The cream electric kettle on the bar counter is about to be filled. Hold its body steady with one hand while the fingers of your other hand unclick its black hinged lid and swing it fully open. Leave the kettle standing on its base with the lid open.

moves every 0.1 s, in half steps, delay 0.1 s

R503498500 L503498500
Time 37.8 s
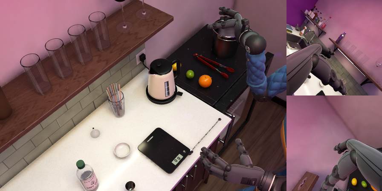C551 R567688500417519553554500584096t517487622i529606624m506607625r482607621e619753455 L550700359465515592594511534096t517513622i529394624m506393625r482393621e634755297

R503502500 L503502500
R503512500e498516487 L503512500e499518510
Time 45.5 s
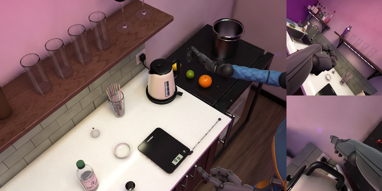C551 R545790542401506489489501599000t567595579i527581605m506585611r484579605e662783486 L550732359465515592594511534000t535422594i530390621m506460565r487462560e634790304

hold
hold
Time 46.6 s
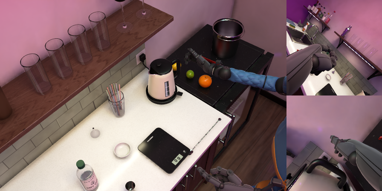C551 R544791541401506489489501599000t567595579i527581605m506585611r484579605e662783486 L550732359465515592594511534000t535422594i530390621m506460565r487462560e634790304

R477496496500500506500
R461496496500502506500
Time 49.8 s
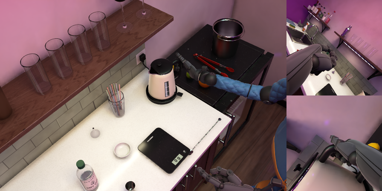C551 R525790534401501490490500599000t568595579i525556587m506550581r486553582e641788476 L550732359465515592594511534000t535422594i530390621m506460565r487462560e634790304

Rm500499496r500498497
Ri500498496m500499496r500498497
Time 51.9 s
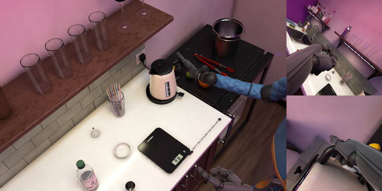C551 R525786534400500490490500600000t568594579i525545579m506543571r487546575e644786482 L549732359465515592594511534000t535422594i530390621m506460565r487462560e634790304

R501450496i500499496m500500496r500499497
R501454498i500499496m500500496r500499497
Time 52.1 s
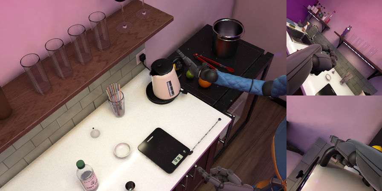C551 R525782534401500490490500599000t568595579i525544578m506542569r487546573e646783486 L550732359465515592594511534000t535422594i530390621m506460565r487462560e635790304

R501458498t495502500i500499495m500500496r500499497
R503468497i500499495m500500496r500500497
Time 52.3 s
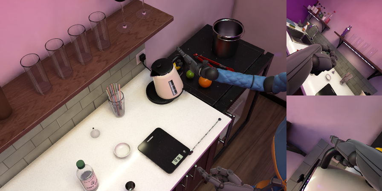C551 R525778534401501490490500599000t567595579i524542578m506541567r487545571e648781490 L550732359465515592594511534000t535422594i530390621m506460565r487462560e635790304

Rt495502499i500500495m500500496r500500497
R503490497496500502500t496502499i500500495r500500497
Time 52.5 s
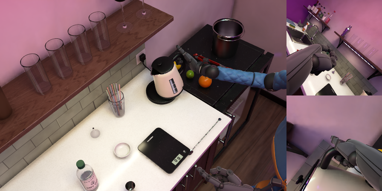C551 R525776534401501490490499599000t564596579i524541576m506540566r487545570e648780491 L550732359465515592594511534000t535422594i530390621m506460565r487462560e635790304

Rt500501500i500500495m500500496r500500497
Rt504498501i500500495r500500497
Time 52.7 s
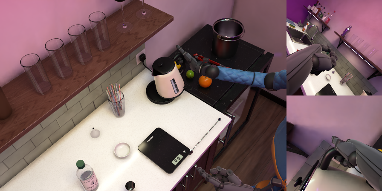C551 R525776534401500490490500599000t561597578i524540575m506539565r487545569e648780491 L550732359465515592594511534000t535422594i530390621m506460565r487462560e635790304

R507490495497498503500t505498501i500500495m500501496r500500497 L499498504497502500500e488496495
R512488489495494509500i500500495m500501496r500500497 L494502516494502498500e473488482
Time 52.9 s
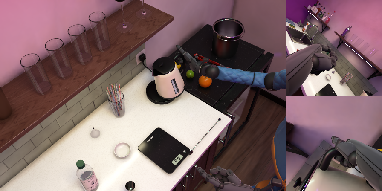C551 R525775534401500489489500599000t565596579i524540575m506539565r487544569e648780491 L549732359465515592594511534000t535422594i530390621m506460565r487462560e634790304

R517488483492492512500i500500495r500500497 L489504528490504496500e463484484
R522488477493490515500i500500495m500501496r500500497 L484506534487504497500e458484503
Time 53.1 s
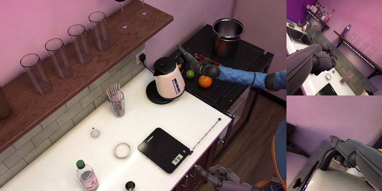C551 R526775532401496487487501599000t569594579i524539574m506539564r487544568e650782489 L548733362466518592594511532000t535422594i530390620m506460565r487462560e630788302

R523486464491486519500i500500495r500500497 L480508544484506494500e451482513
R520486446489484519500i500500495m500501496r500500497 L477510551482508493500e441472501
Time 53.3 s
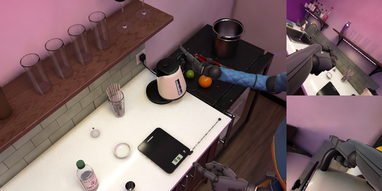C551 R529774530402491483483502598000t569594579i524539573m506538564r487543567e651785484 L546734366468524592595511530000t535422594i530390620m506460565r487462560e625786303

R509484426491482516500i500500495 L476510556481508491500e435464499
R495488408494482510500i500500495m500501496r500500497 L474512557478508492500e434460506
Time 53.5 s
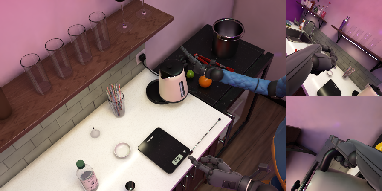C551 R530773523404484477476504597000t569594579i524538573m506538563r487543567e653788479 L543736373472531591596510526000t535422594i530390620m506460565r487462560e618782303

R483492398495482506500i500500495m500501496r500500497 L476510561477508493500e429452505
R477492398496484505500i500500494r500500497 L480510560475510492500e432446505
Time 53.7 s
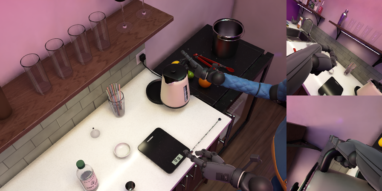C551 R529772512406481471469504595000t569594579i524537572m506538562r487543566e653789476 L540738379476540589597508522000t535422594i530390620m506460565r487462560e611777303

R476492400495484503500m500501496r500500497 L487510555475510492500e435444505
R475492401496484502500r500500497 L492510552477508490500e439442506
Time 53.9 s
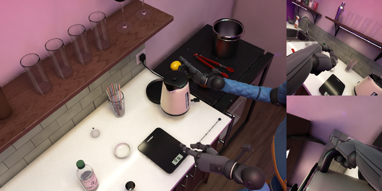C551 R527772501408479465464503593000t569594579i524537571m506537562r487542566e652790472 L537740386481549585598507518000t535422594i530390620m506460565r487462560e604771304

R475494407497486500500i500500494m500501496r500500497 L495510546478508492500e445442505
R478492412497488500500r500500497 L497506543480508493500e452442509
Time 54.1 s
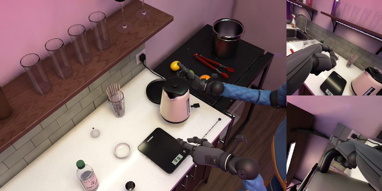C551 R524772491411479460459503591000t569594579i524536571m506537561r487541565e650791470 L536741392485557581599505514000t535422594i530390620m506460565r487462560e597765304

R482494420497488500500m500501496r500501497 L499510541481508494500e458446511
R482494426496490499500i500501494m500501496r500501496 L500512543482508493500e466456521
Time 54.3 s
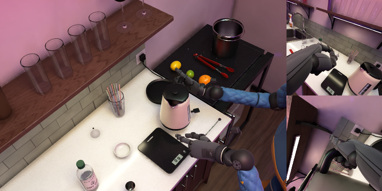C551 R521772481412479457455503589000t569594579i524536570m506537560r487541565e649792467 L536743397490563577599503511000t535422594i530390620m506460565r487462560e593759305

R484496433496490499500 L500518540485504495500e478474531
R486494440496490499500i500501494m500501496r500501497 L500520537490504496500
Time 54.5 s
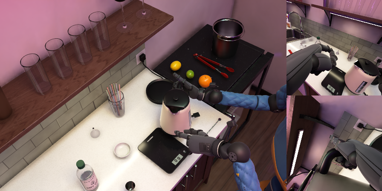C551 R519772474414479454452504588000t569594579i524535569m506536560r487540564e647792465 L535745401494568573600501508000t535422594i530390620m506460565r487462560e590756309

R488494447497492497500r500501496 L502524531
R488492453496494499500 L502522525
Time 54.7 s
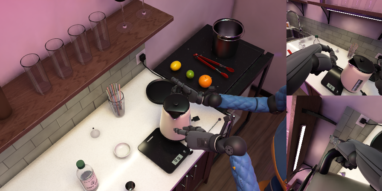C551 R518772468416479451449504586000t569594579i524535569m506536560r487540564e646792465 L535748405495570571600500507000t535422594i530390620m506460565r487462560e590756312

R490494460497494500500i500501494 L503520521
R493496465497494497500m500502496r500501496 L503516518
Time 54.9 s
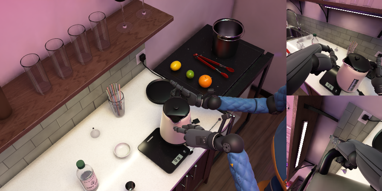C551 R516772463417478449447504585000t569594579i524535569m506536559r487540563e644793462 L535751408495570571600500507000t535422594i530390620m506460565r487462560e590757314

R497494476 L504512511
R501492490496498499500
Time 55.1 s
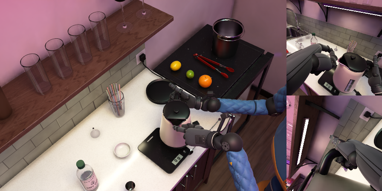C551 R515772460418479447445504584000t569594579i524535568m506536559r487539563e644793463 L535753410495570571600500507000t535422594i530390620m506460565r487462560e591758315

Ri500501494
R503494497r500501496 L503496497
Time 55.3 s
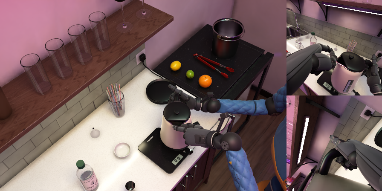C551 R515772459418479447445504583000t569595579i524534568m506536559r487539562e644793463 L535753411495570571600500507000t535422594i530390620m506460565r487462560e591758315

hold
L512506513500496500500
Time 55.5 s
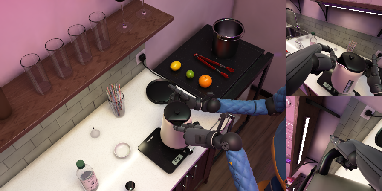C551 R515772459418479447445504583000t569595579i524534568m506536558r487539562e644793462 L535753411495570571600500507000t535422594i530390620m506460565r487462560e591758315

L527522536501492498500
L527530548501492498500
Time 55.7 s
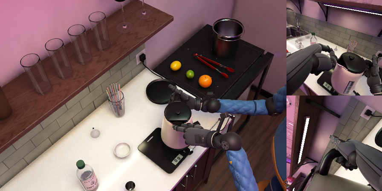C551 R515772459418479447445504583000t569595579i524534568m506535558r487539562e644793462 L536755413494570571600499509000t535422594i530390620m506460565r487462560e592760319

R503494500495500496500 L517532541
L508528528
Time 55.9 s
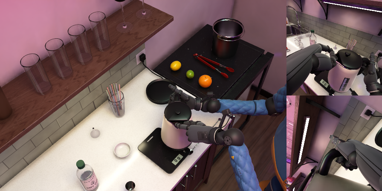C551 R515772459418479447445504583000t569595579i524534568m506535558r487539562e644792463 L538759419493570571599499511000t535422594i530390620m506460565r487462560e593761323

R501494496 L504526520e505504512
L504520514e499498507
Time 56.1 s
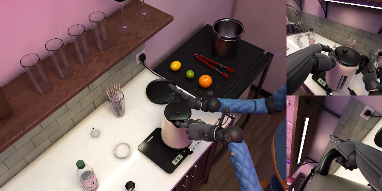C551 R515772459418479447445504583000t569595579i524534568m506535558r487539562e644792464 L539762422493570571599499511000t535422594i530389620m506460565r487462560e594762324

L505516515e496494507
Rr500501496 L508510518e493490508
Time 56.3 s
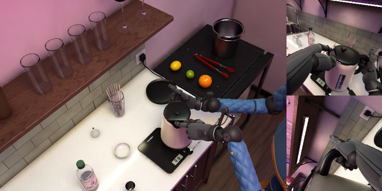C551 R515772460418480447445504584000t569595579i524534568m506535558r487539562e644792464 L538764423491570571599500512000t535422594i530385618m506460565r487462560e594762325

L508500518e489484506
L506488511i499505502e486480504
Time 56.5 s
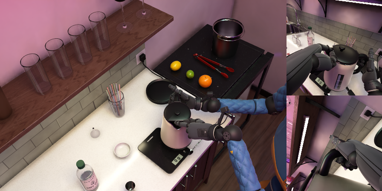C551 R515772460418480447445504584000t569595579i524533568m506535558r487539562e644792464 L539765425491570571599500513000t535422594i530386619m506460565r487462560e593760325

L506480508i499506503e485474503
R501490490496500499500 L506472508i499507503e482468500
